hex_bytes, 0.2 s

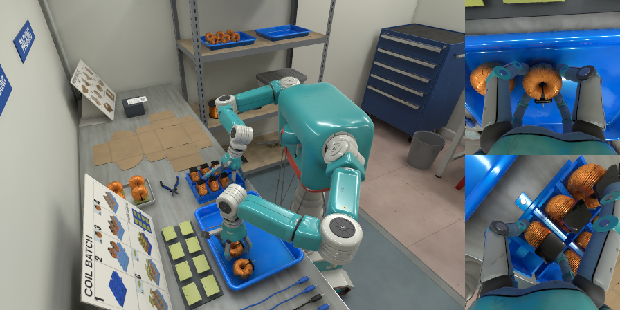R -49 762 888, -33 93 -15, -41 0 91, 55, tips 0 -35 123, 96 0 109, 0 34 123, -94 0 110. L -13 779 574, 1 100 -1, -92 1 38, 56, tips 0 36 123, 36 0 123, 0 -34 122, -34 0 123. Base. Camera 1604, -1 58 81, 100 2 0

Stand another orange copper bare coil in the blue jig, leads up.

800800800800800800ADB80074D8478128007F48008EA8827E98007E7800800800800800800AD78007E07F77E08007E880082F7EC8298007EB800800800
